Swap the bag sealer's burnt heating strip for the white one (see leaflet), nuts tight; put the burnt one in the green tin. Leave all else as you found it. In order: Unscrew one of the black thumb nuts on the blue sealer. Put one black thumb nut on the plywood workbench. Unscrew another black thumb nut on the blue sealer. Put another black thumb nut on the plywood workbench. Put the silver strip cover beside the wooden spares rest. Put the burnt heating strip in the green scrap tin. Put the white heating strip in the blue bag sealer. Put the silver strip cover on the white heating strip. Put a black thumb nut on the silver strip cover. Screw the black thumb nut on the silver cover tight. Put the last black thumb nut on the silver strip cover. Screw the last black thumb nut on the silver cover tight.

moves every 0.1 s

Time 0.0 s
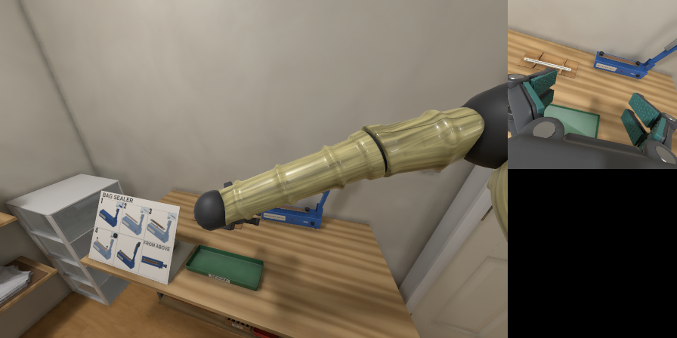C526 R491601368519565574596504472112e588514306

hold
B500500504
B500500514
B500500527
R498500500 B500500539
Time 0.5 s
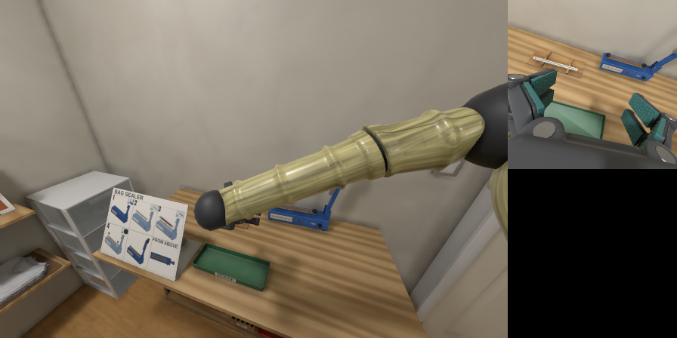C526 R491600368519565574596504472112e589514305

R498500500 B500500551
B500500560
R499500500 B500500567
R499500500 B500500572
R499500500 B500500574
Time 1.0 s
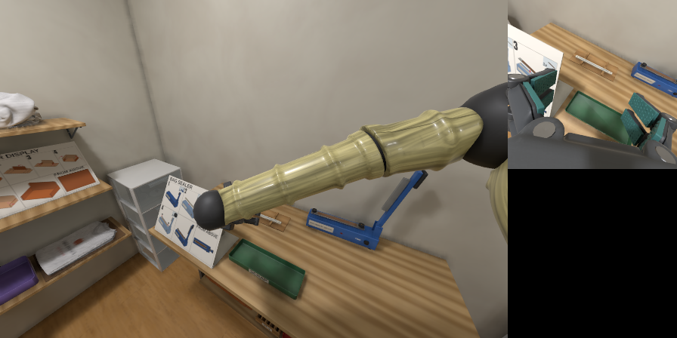C526 R491601368519565574596504472112e590514303

R499500500 B500500574
B500500570
B500500564
B500500556
B500500546
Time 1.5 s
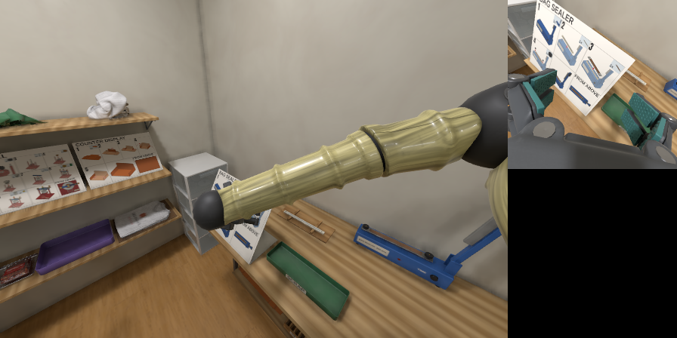C526 R491601368519565574596504472112e589514305

B500500534
R501500500 B500500521
R502500499
R502499499
hold
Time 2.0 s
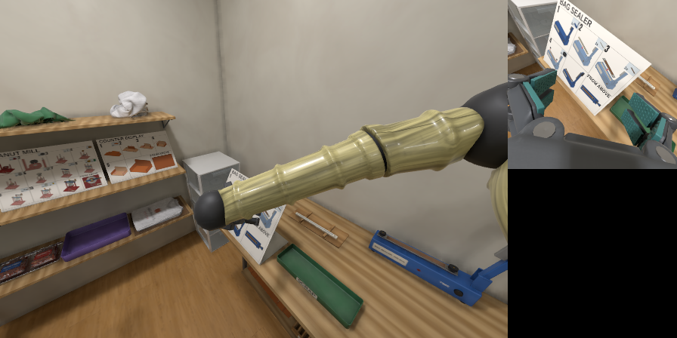C526 R491600368519565574596504472112e587514306

R500500500
hold
hold
R502500500
R513501500499498498500
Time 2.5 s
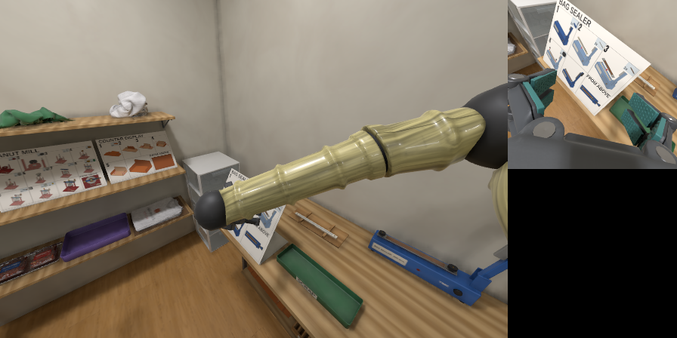C526 R492601368519565574596503472112e588514306

R526503501498497496493
R541505502498495495500
R549506503497494494494
R552506503497494493500
R553506503497494493495
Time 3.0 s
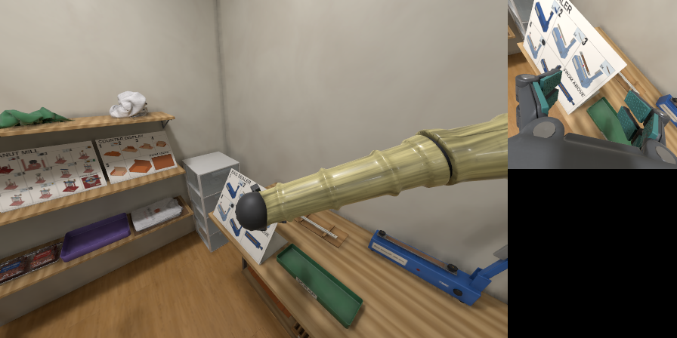C526 R516604369519566572598491483099e606513297

R553506503497493493500
R553507502497493493496
R553507502497494493500
R552506503497494493496
R552505503497494493500
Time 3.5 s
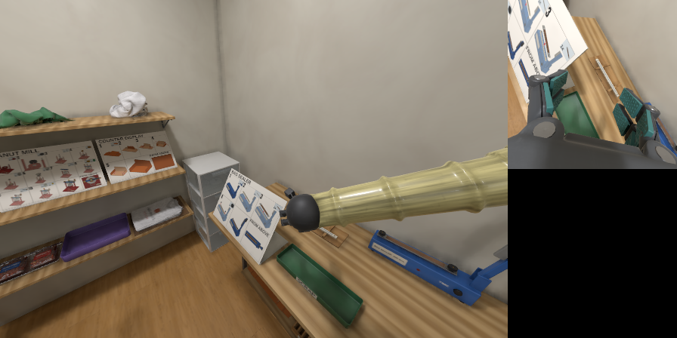C526 R546608371518568571597477496088e629515282

R553506503496494493496
R553506503497494493500
R552506503497494493497
R552507503497494494500
R552507504497495494496
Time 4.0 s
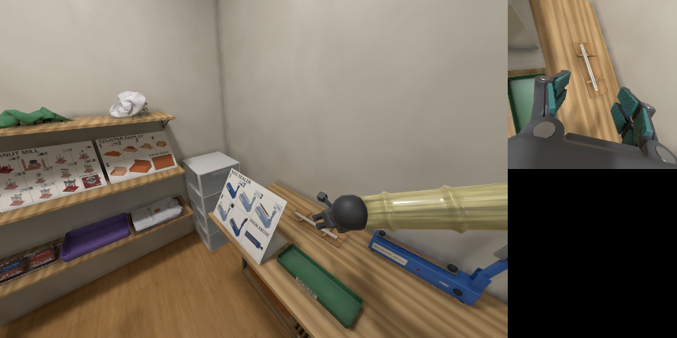C526 R575611372518569570593466510078e645517264

R553506506497495494500
R552506507497494493496
R551506508497494493500
R551507510496495494496
R548507511491502500500e506502491
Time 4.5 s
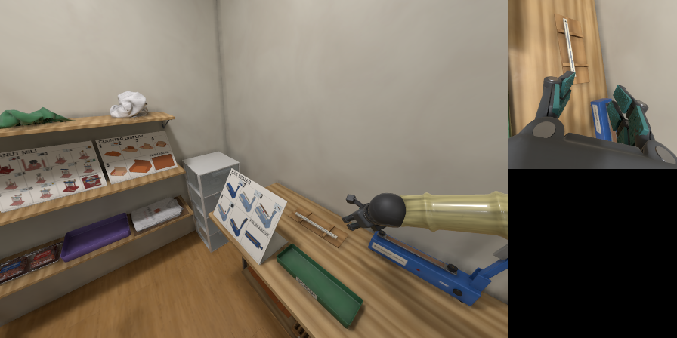C526 R604615377520573566588457521068e654520251

R544506512487511507495
R541506513484515510500
R539506514483515511497
R541508517484514511500
R544511519485514510496
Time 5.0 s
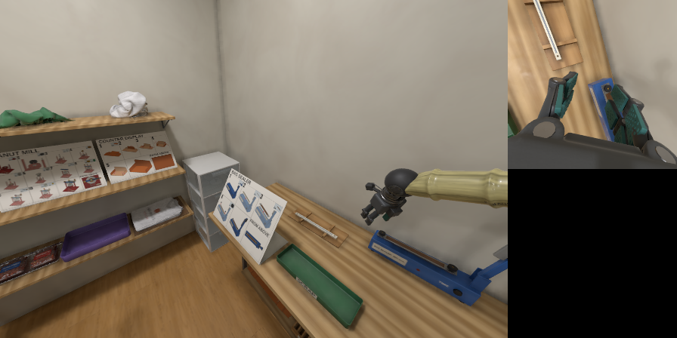C526 R628620385516592536598480506057e654523256

R543514519485514510500
R540517517484515510496
R533520512484515510500
R524522507485514509500
R516520504489511507500
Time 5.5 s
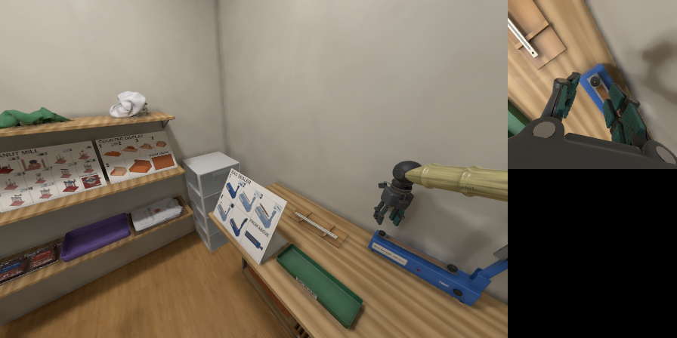C526 R647630392503600505599498483051e652538272

R510516502493507504500
R505509500496504502500
R502503500
hold
hold
hold
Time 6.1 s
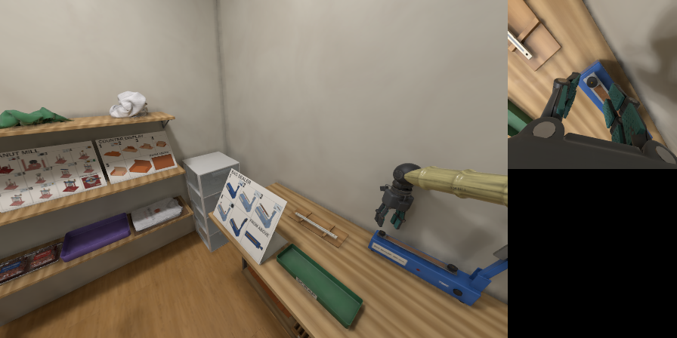C526 R649634392499600500598500478051e651543277

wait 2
R499500500
hold
R499499500
R499499500
hold
R499501500500503499491
R499507500501520499500
